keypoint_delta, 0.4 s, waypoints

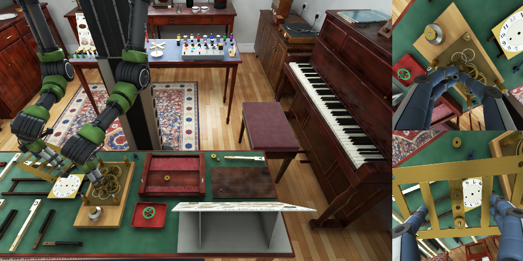R -634 706 530, 0 100 0, 92 0 -39, 109, tips 0 -63 146, 12 63 147, -12 63 147. L -400 708 440, 3 100 -4, -72 5 69, 0, tips 0 9 145, 12 -10 146, -12 -7 146. Base. Camera 1655, -1 71 71, 100 1 0

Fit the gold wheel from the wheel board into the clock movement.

R500498500514501494487501506t500534501i500473502m500472502 L499509501496499503502499496t500496499i500505498m500500501 B500500500
